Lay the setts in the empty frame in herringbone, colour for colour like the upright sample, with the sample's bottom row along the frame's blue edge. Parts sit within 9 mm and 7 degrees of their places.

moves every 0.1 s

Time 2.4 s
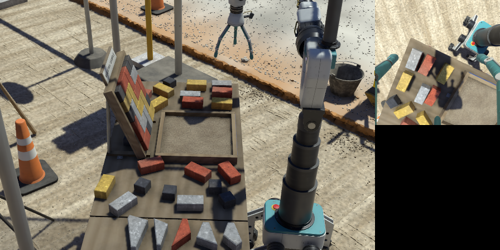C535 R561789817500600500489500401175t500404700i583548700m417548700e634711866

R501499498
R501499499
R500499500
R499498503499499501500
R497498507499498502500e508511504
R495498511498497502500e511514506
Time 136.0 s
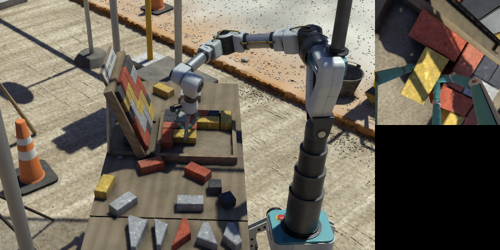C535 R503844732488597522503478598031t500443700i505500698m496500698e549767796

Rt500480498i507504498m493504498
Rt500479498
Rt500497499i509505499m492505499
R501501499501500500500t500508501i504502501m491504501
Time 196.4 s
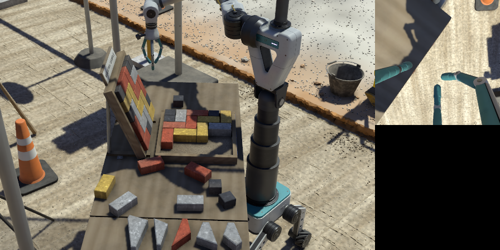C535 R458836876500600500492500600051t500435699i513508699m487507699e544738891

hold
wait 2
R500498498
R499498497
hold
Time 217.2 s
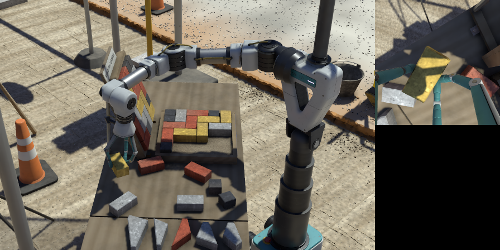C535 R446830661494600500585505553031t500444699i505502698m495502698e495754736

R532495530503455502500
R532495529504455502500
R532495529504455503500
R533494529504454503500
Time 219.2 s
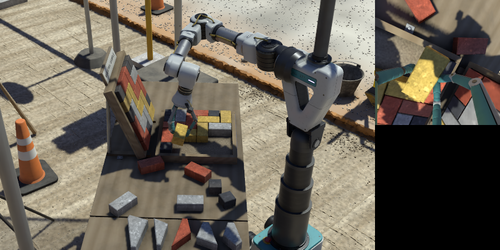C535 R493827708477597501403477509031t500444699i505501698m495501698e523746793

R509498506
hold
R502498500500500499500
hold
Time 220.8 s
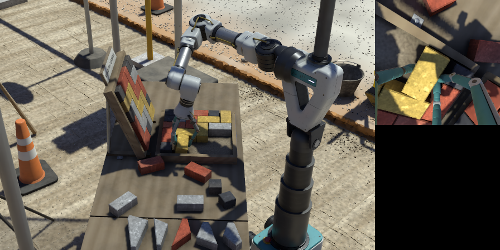C535 R494844710478598500402478503031t500444699i505501698m495501698e523747793

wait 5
R502498499
hold
hold
Rt500484499i509505499m491505499
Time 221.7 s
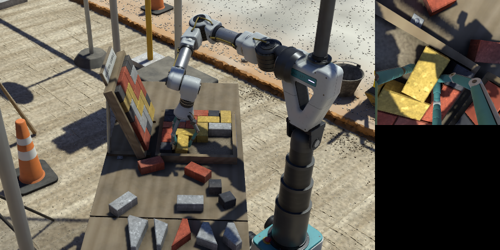C535 R494844710478598500402478503031t500444699i505501698m495501698e523747793

R502498499t500480498i507504498m493504498
Rt500479498i507504498m493504498
Rt500497500i510506500m490506500
R501500500t500508501i505503502m495503502
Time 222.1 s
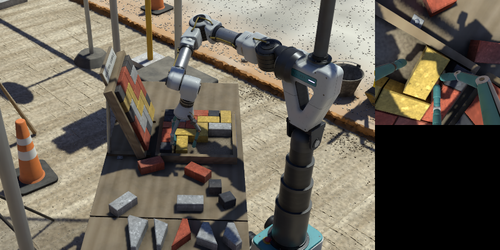C535 R494844709478598500402478503059t500424698i514507696m486506695e522747793

Rt500511502i500500503m500500503
Ri496498502
Rm503499501
Rt500501500i498500501
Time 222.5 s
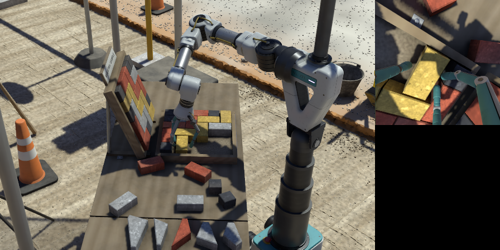C535 R494844709479598500402479503051t500435700i514507699m487507699e522747793

Rm501501501
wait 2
Rm500501501
Rm500502501
R501496499
R501491499
R495488500m499503500
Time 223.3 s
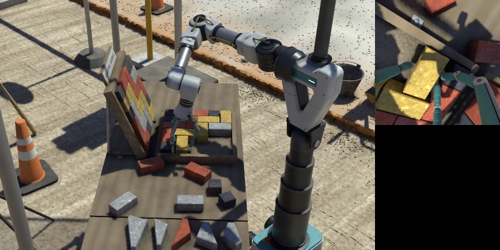C535 R494843709479598500402479503050t500435700i513507699m487507700e523747793

R486490500m499503499
R482493501m499501499
R484496500
R490490498500501500500t500505500i501502500m500499500
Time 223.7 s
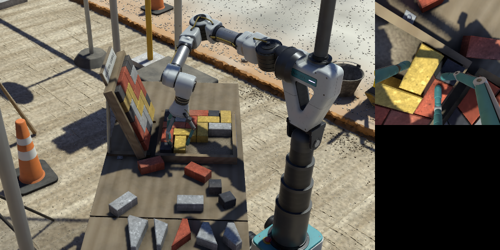C535 R489841710479598500402479503054t500432699i513507699m486509699e523747793

R498479494499503500500t500509500i501501500m500498500
R505474481498511499500t500511500
R511479461496521498500t500510500
R517489443494531496500t500499500e462510457
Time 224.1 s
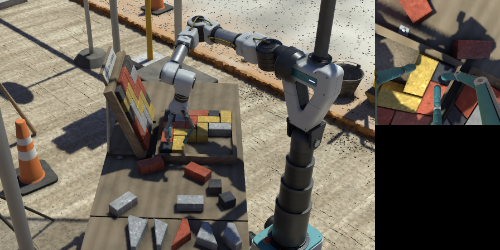C535 R490834702480598500403481517046t500443699i514508699m486507699e520747790

R519497432493537495500t500494500e457510444
R521500429493540494500t500493500e458509437
R522502428494541494500t500496500
R521503428494541494500
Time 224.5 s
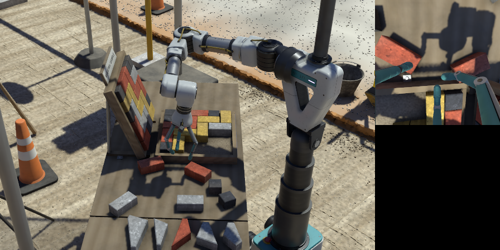C535 R496835683486599500416488553051t500436699i514508699m486507699e505751770

R521503428495542494500
R521502428496542495500
R522502428496542495500
R522502428497541495500
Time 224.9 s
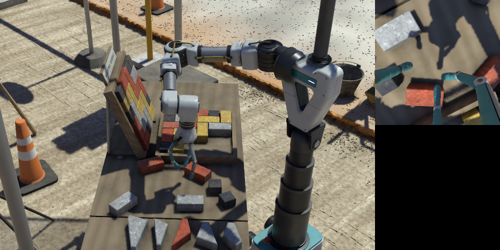C535 R503836656493600501454496589051t500436699i514508699m486507699e496756746

R521501430497540495500
R519500436498537495500
R517500445498532496500e499506450
R513500460499523497500e501505463
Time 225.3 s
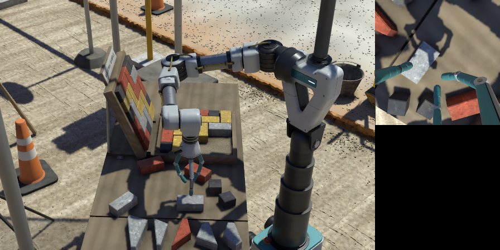C535 R509837636499600501492499600051t500436699i514508699m486507699e495760724

R508499477499513499500e501502480
Re501503493
hold
hold
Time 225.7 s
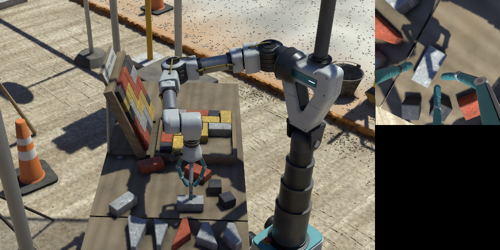C535 R511837632500600500500500600051t500436699i514508699m486507699e495760719

R501498500500500500500
hold
R501500500
R500510500
R499521500
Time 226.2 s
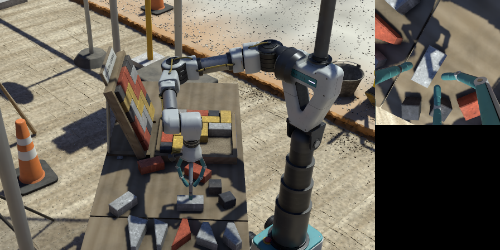C535 R510837632500600500500500600051t500436699i514508699m486507699e495761719

R499530500
R500531500
R501527501
R502520500
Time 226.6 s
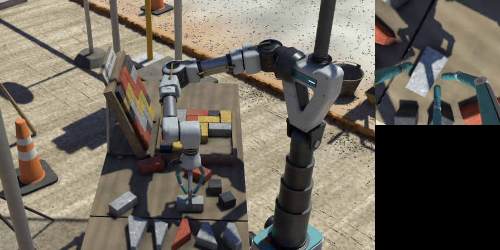C535 R510847632500600501500499600051t500436699i514508699m486507699e496765719

R501513500
hold
R501501500
hold
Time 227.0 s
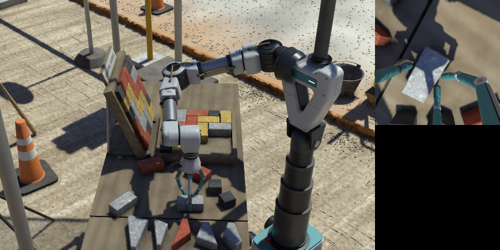C535 R510851632500600500500500600051t500436699i514508699m486507699e496767718

hold
Rt500521500i487492497m513493497
hold
Rt500519499
